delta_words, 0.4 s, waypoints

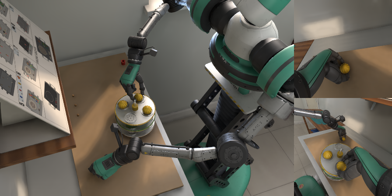R -34 1015 860, 32 91 -28, -66 0 -75, 19, tips 15 23 124, 15 70 126, 7 44 68, -10 41 61, -22 40 55. L -181 1122 590, -24 90 35, 83 0 55, 28, tips 15 -17 124, 15 -77 126, 7 -44 74, -10 -40 66, -21 -39 59. Base. Camera 1152, 0 77 64, 100 0 0

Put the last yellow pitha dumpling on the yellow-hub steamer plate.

R right 0 tipaway 0 open 8t500495500i500506500m500500504r500500502l500500503 L right 0 tipaway 0 close 8t500495500i500506499m500500500l499500500 B500500500
